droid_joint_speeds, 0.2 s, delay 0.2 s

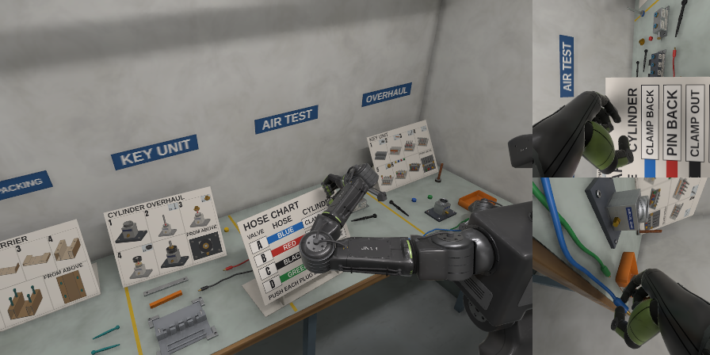R joints 36 46 -58 94 -2 -83 36, 514 -399 46, -4 -72 -70, 100 -6 0, 0, tips 19 38 106, 19 60 107, 6 46 63, -10 44 56, -22 42 51. L joints 72 69 -57 124 47 -89 13, 481 363 317, 18 59 -79, -94 34 4, 12, tips 17 -28 106, 17 -66 107, 6 -44 74, -10 -40 66, -21 -39 60. Torso joints 471. Base. Camera -473 761 1055, 84 -16 -52, -22 -97 -5

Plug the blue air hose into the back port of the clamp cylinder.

[-0.07, 0.04, 0.07, -0.04, 0.11, 0.18, 0.09, 1.00, 0.000, 0.000, 0.000, 0.000, 0.000, 0.000, 0.000, 0.000, 0.000, 0.001, 0.000, 0.008, 0.003, -0.006, 0.001, 0.00, 0.00, 0.00, 0.00, 0.00, 0.00, 0.00, 0.87, 0.000, 0.000, 0.000, 0.000, 0.000, 0.000, 0.000, 0.000, 0.000, 0.000, 0.000, 0.000, 0.000, 0.000, 0.000, 0.000, 0.000, 0.000, 0.00]
